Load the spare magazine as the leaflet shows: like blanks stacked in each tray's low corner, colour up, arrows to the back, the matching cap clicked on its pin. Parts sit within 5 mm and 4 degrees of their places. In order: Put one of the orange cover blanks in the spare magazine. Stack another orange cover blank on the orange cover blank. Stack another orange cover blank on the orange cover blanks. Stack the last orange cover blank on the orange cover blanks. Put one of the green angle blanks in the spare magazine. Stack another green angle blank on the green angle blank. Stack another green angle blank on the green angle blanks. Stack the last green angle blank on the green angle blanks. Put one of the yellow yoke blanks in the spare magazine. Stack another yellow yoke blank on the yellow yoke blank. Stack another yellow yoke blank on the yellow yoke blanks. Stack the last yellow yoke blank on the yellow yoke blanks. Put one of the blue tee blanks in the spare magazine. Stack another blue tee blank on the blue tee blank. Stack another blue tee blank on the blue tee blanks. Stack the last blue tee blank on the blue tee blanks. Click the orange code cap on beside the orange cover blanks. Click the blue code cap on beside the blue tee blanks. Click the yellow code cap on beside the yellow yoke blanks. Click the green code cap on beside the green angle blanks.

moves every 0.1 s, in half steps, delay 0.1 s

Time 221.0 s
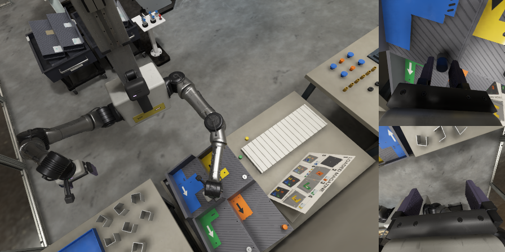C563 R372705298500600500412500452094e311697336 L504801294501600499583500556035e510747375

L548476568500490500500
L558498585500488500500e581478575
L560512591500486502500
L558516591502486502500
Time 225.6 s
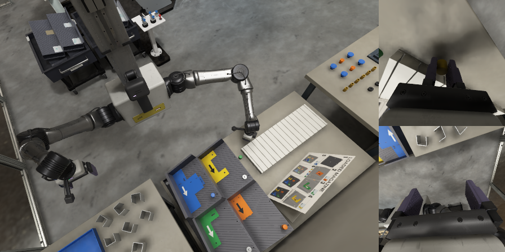C563 R372705298500600500412500452094e311697336 L567837392500600500544500590023e551757464

L487418441500494500500e503472464
L484424427500492500500
L481432417500492500500
L478438414502492500500
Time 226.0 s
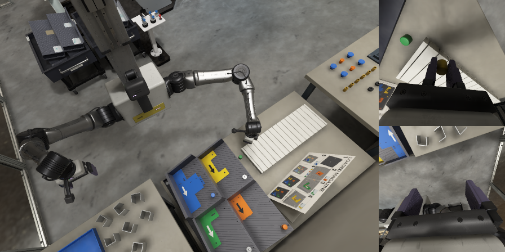C563 R372705298500600500412500452094e311697336 L564820378500600500539500592023e551751455

L478444410500492500500
L478450406500490500500
L478456404500490500500e486476411
L475460402500490500500e482478403
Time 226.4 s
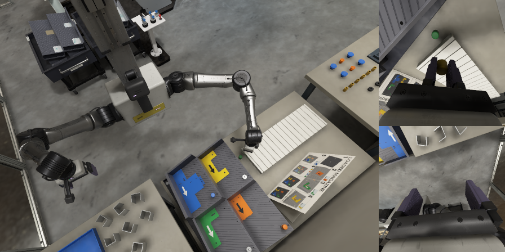C563 R372705298500600500412500452094e311697336 L560810361500600500533500594023e551748443

L477462402500490500500e476480406
L475462402500490500500e470482408
L475462402498490498500
L477462402498490498500
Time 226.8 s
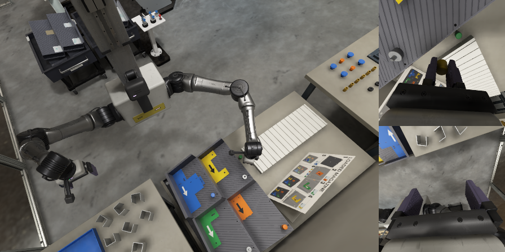C563 R372705298500600500412500452094e311697336 L555801338500600500526500597023e544743418

L478466406500490500500
L478476412500490500500
L485502437
L491524465
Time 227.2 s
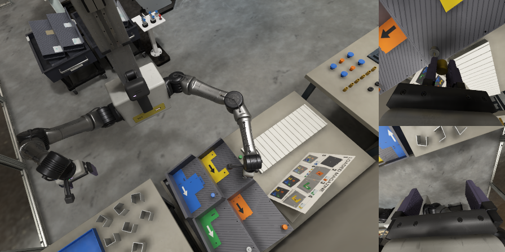C563 R372705298500600500412500452094e311697337 L551796322500600500520500598023e537743404

L499526490
hold
L502500500
L500498498500498500500
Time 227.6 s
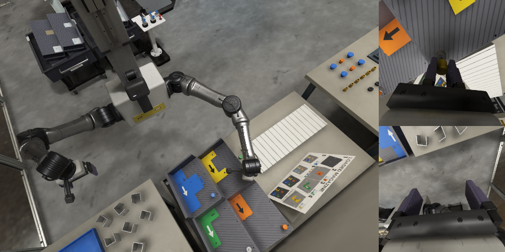C563 R372705298500600500412500452094e311697336 L551800320500600500519500598023e534745399

hold
hold
L500508502
L500514500
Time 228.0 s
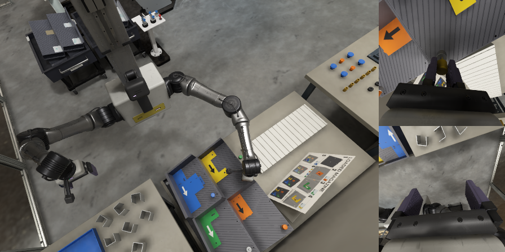C563 R372705298500600500412500452094e311697336 L550800319500600500519500598023e534745399

L498518500
L498516500e500504498
Le500500500
L498506500500502502500
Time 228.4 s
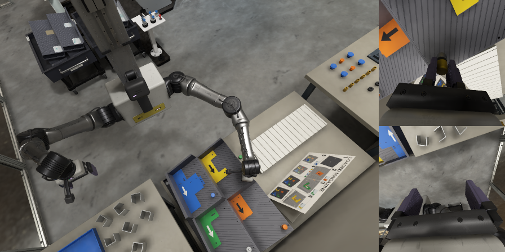C563 R372705298500600500412500452094e311697336 L550803319501600500519500598023e534746399

hold
hold
L498508500
L500516502
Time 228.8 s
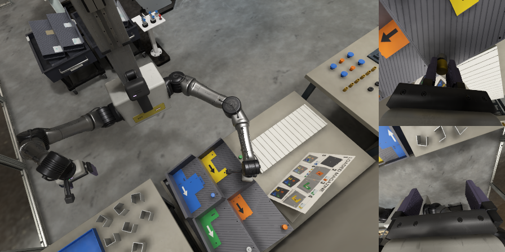C563 R372705298500600500412500452094e311697336 L550804319500600500519500598023e534747399

L500522502
L500518502
L498512502
L498506502
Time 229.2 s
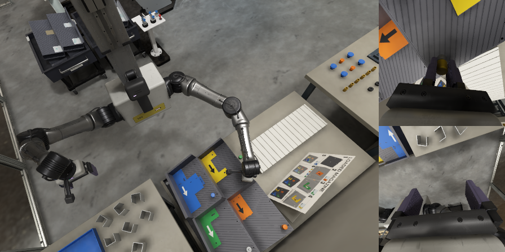C563 R373705298500600500412500452094e311697336 L550805319500600500519500598023e534748399

L498504502
hold
hold
L498500500
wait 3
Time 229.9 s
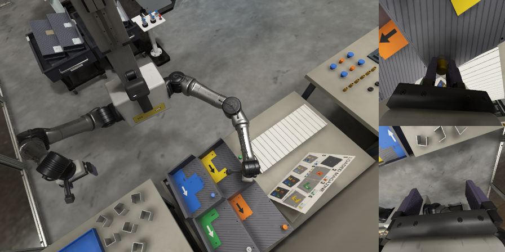C563 R372705298500600500412500452094e311697336 L550805319500600500519500598023e534748399

L500500500
hold
hold
hold
L500500500500500500512
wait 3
L500496500
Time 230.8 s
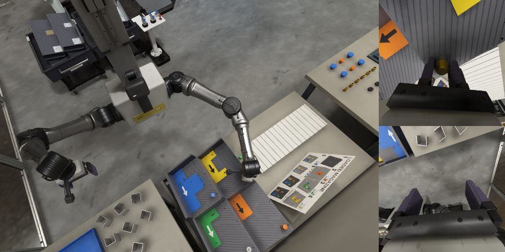C563 R372705298500600500412500452094e311697336 L550805319500600500520500598035e534748399

L498476502
L498452502
L500424502
L502412500
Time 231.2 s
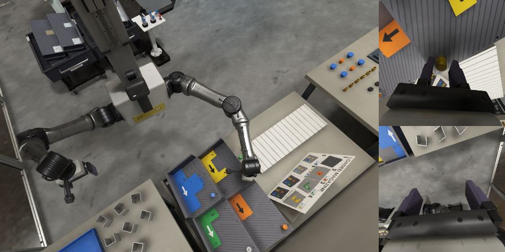C563 R372705298500600500412500452094e311697336 L550800320500600500520500598035e534745399

L502418500
L500442500e492468499
L498470500
hold
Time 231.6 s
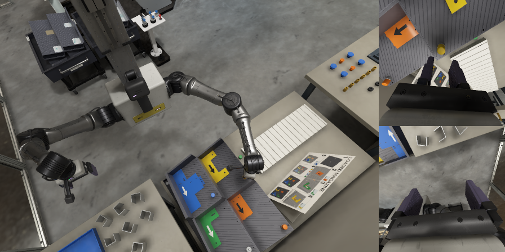C563 R372705298500600500412500452094e311697336 L550785320500600500519500598035e533739400

L500500500
hold
hold
B500505495
B499513488
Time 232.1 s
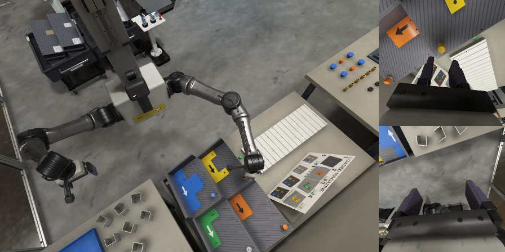C563 R372705299500600500412500453094e311697337 L550783319500600500520500598035e533737399

B498523479
B496533471
B495542463
B493549455
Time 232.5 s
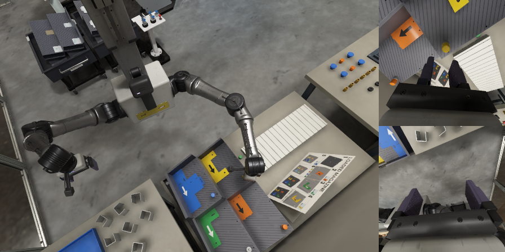C563 R372705308500600500409500459094e314698351 L551783315500600500527500596035e540737396

B490555450
B487561445
B484565441
B480568437
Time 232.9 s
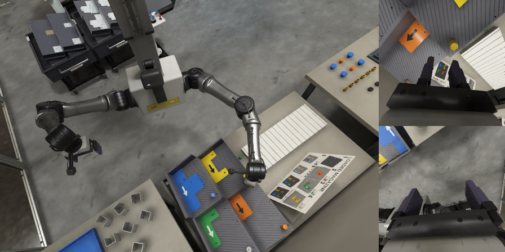C563 R373705330500600500403500474094e322698381 L551783309500600500542500591035e552737391

B476569436
B473569436
B471566436
B469562438
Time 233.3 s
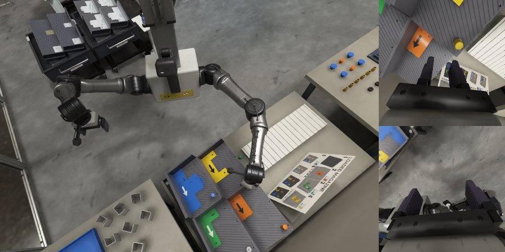C563 R376705359500600500400500492094e336698419 L547783307500600500558500582035e564737387

B467558441
B467552446
B469545451
B472538457
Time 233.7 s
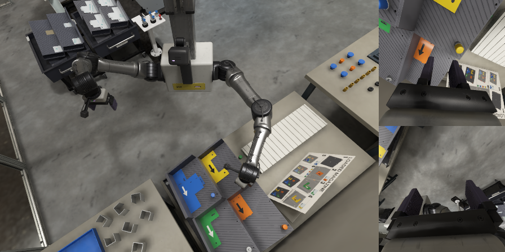C563 R380705385500600500400500506094e347698446 L542783309500600500569500573035e569737385

B476531464
B481523471
B486516480
B492509489
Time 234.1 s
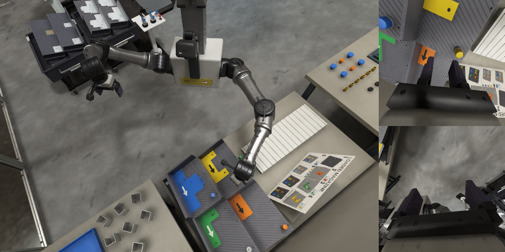C563 R384705404500600500401500516094e359698472 L537783312500600500576500565035e572737385

hold
hold
hold
hold
